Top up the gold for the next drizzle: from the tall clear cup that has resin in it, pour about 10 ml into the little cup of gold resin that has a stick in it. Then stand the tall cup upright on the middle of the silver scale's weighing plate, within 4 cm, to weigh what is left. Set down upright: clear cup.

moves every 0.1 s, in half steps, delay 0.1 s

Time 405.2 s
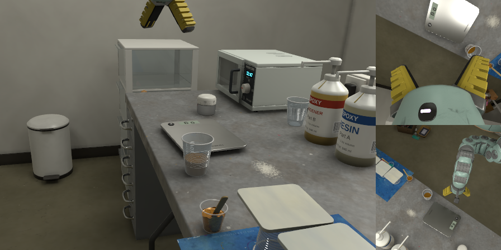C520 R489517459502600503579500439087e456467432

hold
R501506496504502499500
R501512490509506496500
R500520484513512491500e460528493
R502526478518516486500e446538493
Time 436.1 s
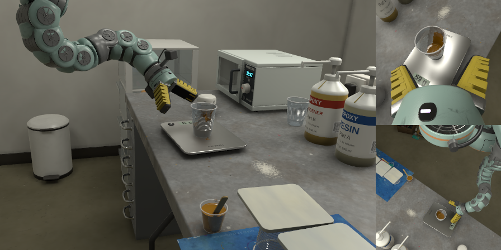C520 R499564466563565457442502418087e433537464

R481472507508520515500e512490545
R486478504505516512500e515490537
R491484504504512509500e511492526
hold
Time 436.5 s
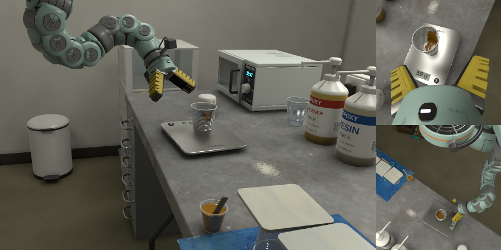C520 R495558468551573454432501426087e435535473

hold
hold
R500500500
hold
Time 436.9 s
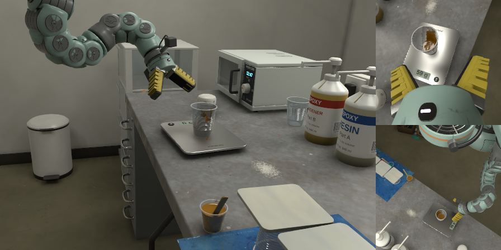C520 R495558468549573453431500427087e436534474

hold
hold
hold
hold
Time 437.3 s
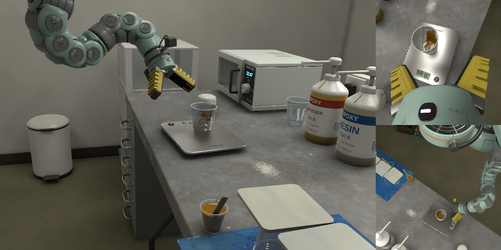C520 R495558468549573453431500427087e436534474

hold
hold
hold
hold
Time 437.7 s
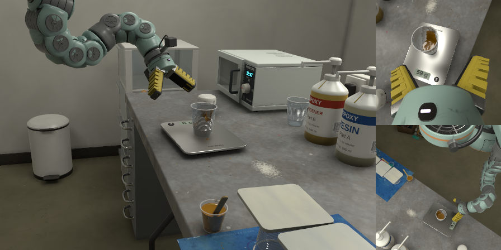C520 R495558468549573453431500427087e436534474

hold
hold
hold
hold
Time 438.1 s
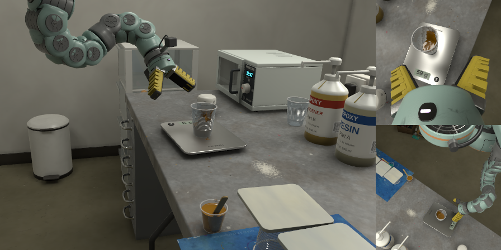C520 R495558468549573453431500427087e436534474

done
